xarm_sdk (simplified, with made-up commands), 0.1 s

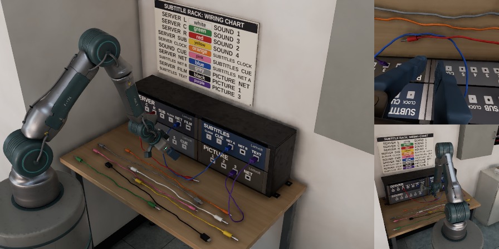R 567 -225 116, 59 -19 -78, 45 88 12, 24. Base. Camera -738 -980 1170, 76 40 -52, 46 -89 -1
arm.set_servo_cartesian([567.1, -225.1, 115.5, 171.1, 37.5, 147.3])
arm.set_gripper_position(225)
base.move(0.0, 0.0, 0.0)

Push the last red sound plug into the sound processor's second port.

arm.set_servo_cartesian([569.0, -241.3, 111.9, 170.5, 38.7, 136.9])
